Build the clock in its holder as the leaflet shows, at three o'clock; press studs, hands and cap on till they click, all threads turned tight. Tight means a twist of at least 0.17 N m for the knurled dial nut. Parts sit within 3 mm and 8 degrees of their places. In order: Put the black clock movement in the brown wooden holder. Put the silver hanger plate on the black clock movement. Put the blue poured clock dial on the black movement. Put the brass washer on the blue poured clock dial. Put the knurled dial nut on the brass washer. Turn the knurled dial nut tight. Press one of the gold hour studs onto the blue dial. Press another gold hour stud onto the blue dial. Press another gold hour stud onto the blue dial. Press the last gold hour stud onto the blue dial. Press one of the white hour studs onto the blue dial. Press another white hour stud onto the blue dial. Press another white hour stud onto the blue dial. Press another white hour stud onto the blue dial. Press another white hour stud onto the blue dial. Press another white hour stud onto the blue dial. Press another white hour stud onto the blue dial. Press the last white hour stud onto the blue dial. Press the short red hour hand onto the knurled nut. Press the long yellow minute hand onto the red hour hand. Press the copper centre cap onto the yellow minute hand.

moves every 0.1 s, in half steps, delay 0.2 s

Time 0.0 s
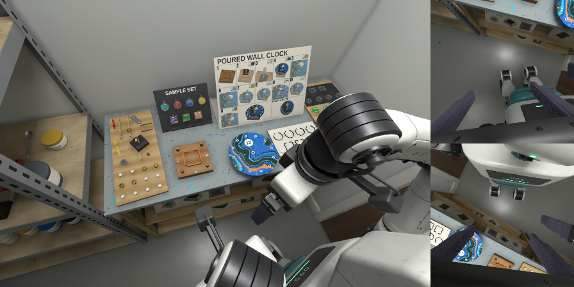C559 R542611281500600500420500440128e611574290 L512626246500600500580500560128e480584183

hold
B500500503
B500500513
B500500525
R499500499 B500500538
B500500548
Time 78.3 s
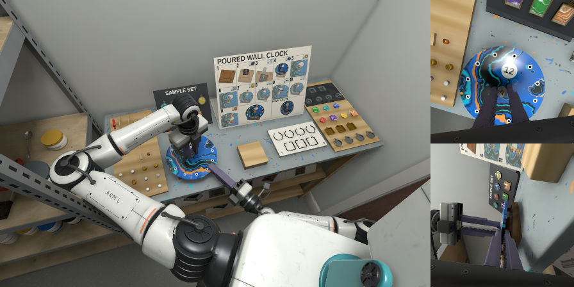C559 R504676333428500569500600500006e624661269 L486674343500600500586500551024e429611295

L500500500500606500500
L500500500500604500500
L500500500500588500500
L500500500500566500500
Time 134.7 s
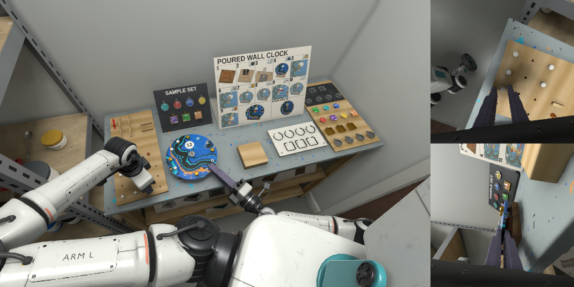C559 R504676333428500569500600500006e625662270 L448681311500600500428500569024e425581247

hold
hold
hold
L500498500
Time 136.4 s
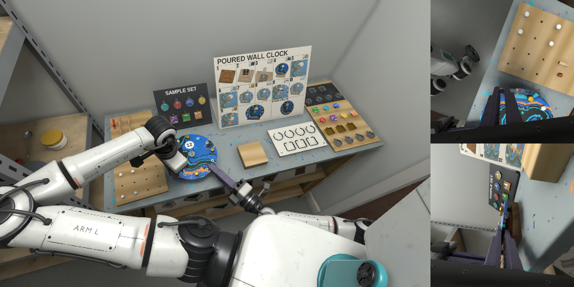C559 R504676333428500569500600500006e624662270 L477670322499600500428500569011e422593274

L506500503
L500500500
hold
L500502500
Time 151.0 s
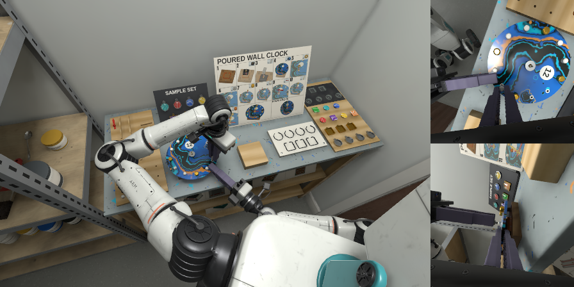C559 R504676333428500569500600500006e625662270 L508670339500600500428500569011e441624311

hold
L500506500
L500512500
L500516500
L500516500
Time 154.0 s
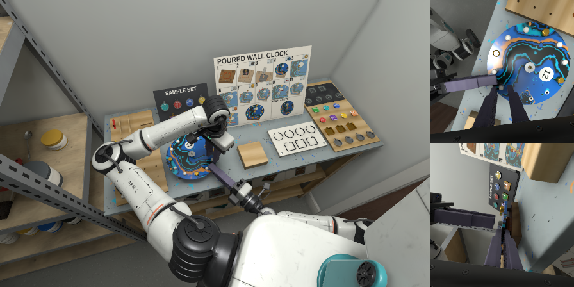C559 R504676333428500569500600500006e625662270 L503667339500600501428499569024e436619306

L362510477
L360512475e460394363
L360512475
L362514477
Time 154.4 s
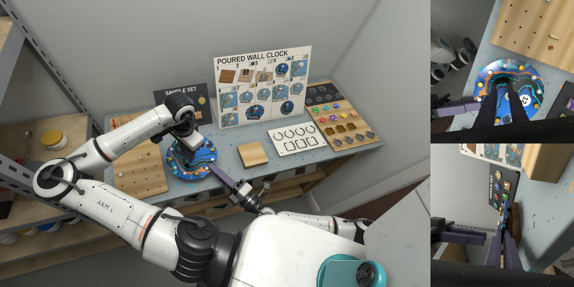C559 R504676333428500569500600500006e625662270 L476665334500600500428500569024e422598277

L359514477
L360514478
L364516477e505486448
L374518478e503498463
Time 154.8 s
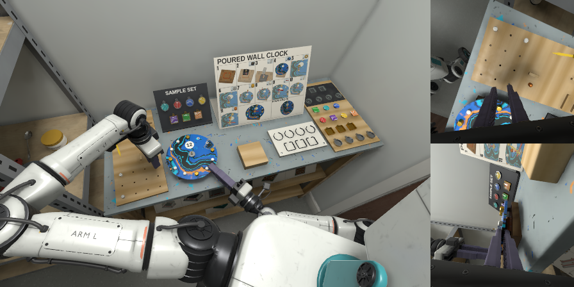C559 R504676333428500569500600500006e625662270 L446668329500600500428500569024e422586257

L405522484
L441524488
L472516494
hold
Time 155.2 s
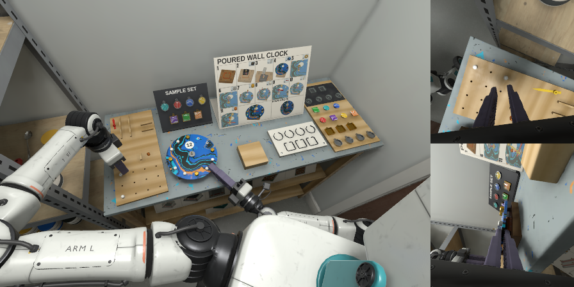C559 R504676333428500569500600500006e625662270 L422673325501600500428500569024e423586252

hold
hold
hold
hold
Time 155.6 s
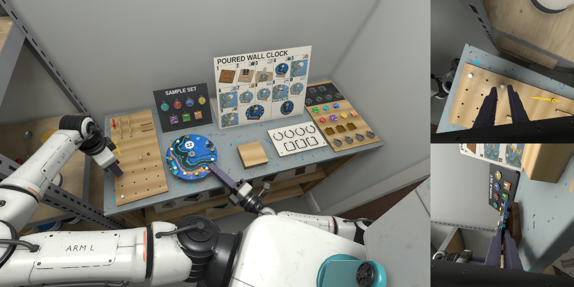C559 R504676333428500569500600500006e625662270 L420674325500600500428500569024e423586252

L501500501
hold
L501500501
hold
hold
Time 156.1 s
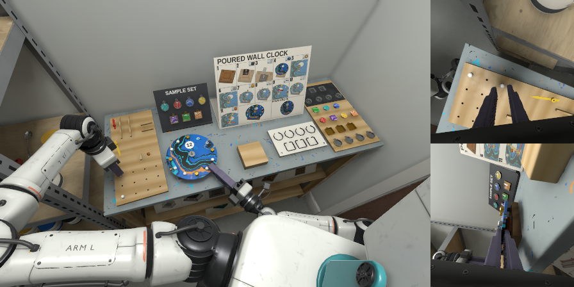C559 R504676333428500569500600500006e625662270 L420674325500600500428500569024e423586252

L500522500
L500540500
L499542499
L499532499500498500476
L500518500
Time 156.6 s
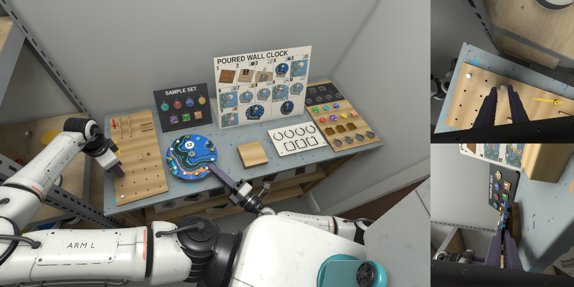C559 R504676333428500569500600500006e625662270 L420679325500600500428500569024e422587254

L499506501500500500500
hold
L500500500
hold
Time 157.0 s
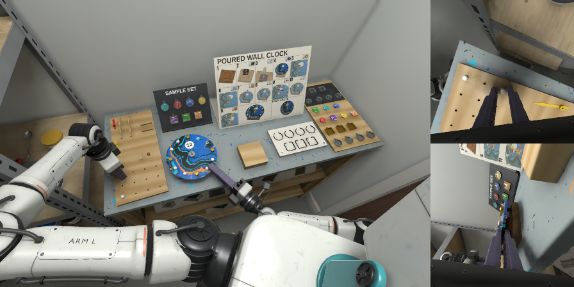C559 R504676333428500569500600500006e625662270 L420683325500600500427500569015e422588255

L500498500
L500492500
L500484500
L500478500
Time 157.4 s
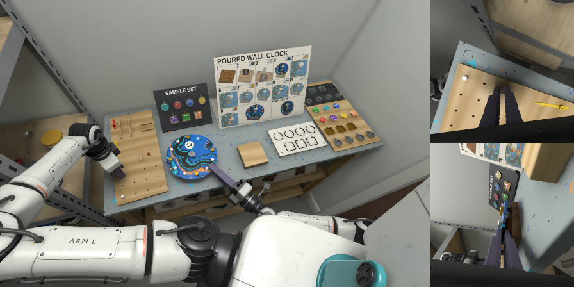C559 R504676333428500569500600500006e625662270 L420682325500600500427500569011e422587254

L504470501
L525448511
L551432523e499502507
L586450536
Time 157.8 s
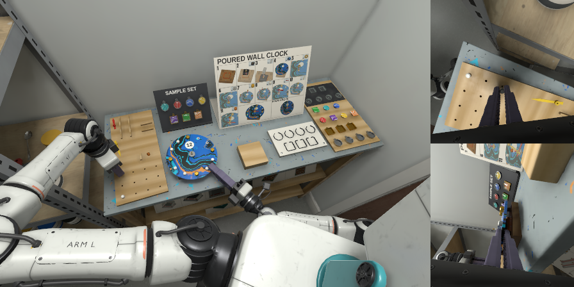C559 R504676333428500569500600500006e625662270 L422674326500600500428500569011e423586253

L616478549
L630496554
L631500556
L630502554
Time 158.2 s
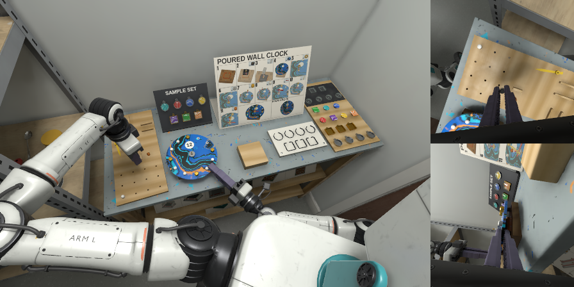C559 R504676333428500569500600500006e624662270 L445667335499600500427500569011e421590265

L630502554
L630502554
L628502556
L627502554e577594621
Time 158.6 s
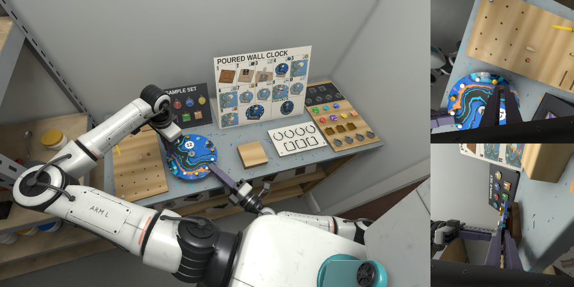C559 R504676333428500569500600500006e624662270 L473668347500600500427500569011e426608289

L620506550e583564604
L590512537
L558518524
L527514510
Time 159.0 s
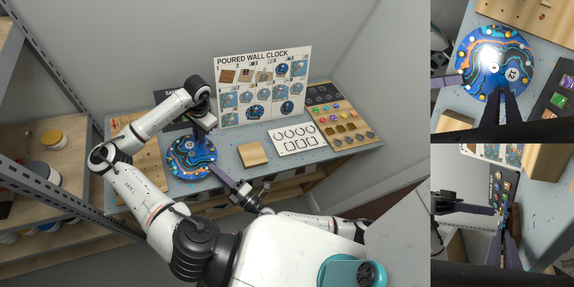C559 R504676333428500569500600500006e625662270 L498669357499600500427500569011e442623312

hold
hold
L500500500
L500502500
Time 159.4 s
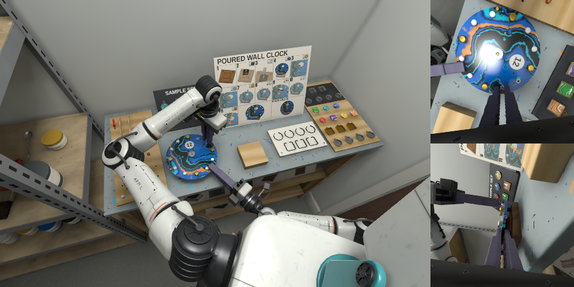C559 R504676333428500569500600500006e625662270 L501670358500600500427500569011e445625314

L500508500
L499514501
L500516500
L500514500
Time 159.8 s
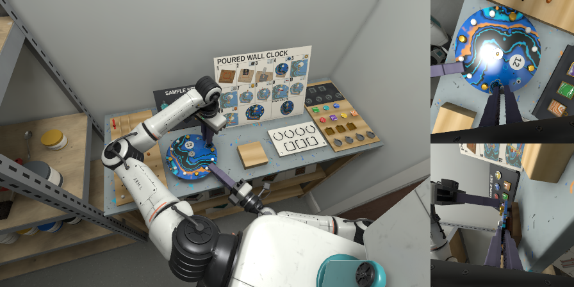C559 R504676333428500569500600500006e625662270 L501672358500600500427500569011e444625313

L500508500
hold
hold
hold
